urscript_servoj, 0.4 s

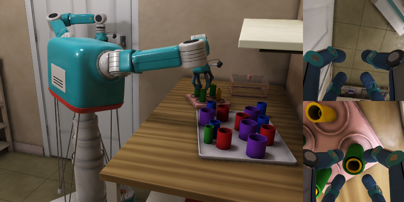R joints 82 86 -68 114 -87 88 64, 448 -380 92, 14 -10 -99, -95 29 -16, 38, tips 0 -26 123, 25 0 123, 0 25 123, -25 0 123. L joints 142 108 -118 131 -65 93 -45, 302 385 161, -1 0 -100, 0 -100 0, 31, tips 0 23 123, 22 0 123, 0 -22 123, -22 0 123. Torso joints 331. Base. Camera -526 -1282 474, 56 76 -33, 81 -59 1
servoj([1.4352, 1.5064, -1.1789, 1.9891, -1.5169, 1.5400, 1.1145]) # right
rq_move(178) # right
set_thumb([0.000, -0.026, 0.123]) # right
set_index([0.025, 0.000, 0.123]) # right
set_middle([0.000, 0.025, 0.123]) # right
set_ring([-0.025, 0.000, 0.123]) # right
servoj([2.4706, 1.8926, -2.0587, 2.2892, -1.1364, 1.6304, -0.7844]) # left
rq_move(191) # left
set_thumb([0.000, 0.023, 0.123]) # left
set_index([0.022, 0.000, 0.123]) # left
set_middle([0.000, -0.022, 0.123]) # left
set_ring([-0.022, 0.000, 0.123]) # left
set_torso([0.331])
set_base([0.000, 0.000, 0.0000])

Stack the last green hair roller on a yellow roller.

servoj([1.4476, 1.5677, -1.1553, 1.9623, -1.4145, 1.6114, 1.0559]) # right
rq_move(171) # right
set_thumb([0.000, -0.027, 0.123]) # right
set_index([0.027, 0.000, 0.123]) # right
set_middle([0.000, 0.027, 0.123]) # right
set_ring([-0.027, 0.000, 0.122]) # right
servoj([2.4715, 1.8935, -2.0580, 2.2907, -1.1360, 1.6313, -0.7832]) # left
set_index([0.023, 0.000, 0.123]) # left
set_middle([0.000, -0.023, 0.123]) # left
set_ring([-0.023, 0.000, 0.123]) # left
